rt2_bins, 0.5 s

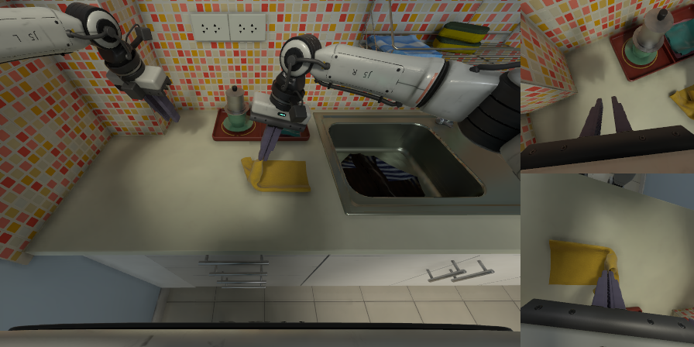R 524 -9 95, 0 25 -97, 2 97 25, 2. L 654 278 135, 33 -9 -94, -25 -97 1, 22. Base. Head 0 50. Camera 147 0 470, 64 0 -77, 0 -100 0

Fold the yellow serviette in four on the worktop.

0 127 165 116 88 128 128 249 128 128 128 128 128 128 212 128 128 128 128 128
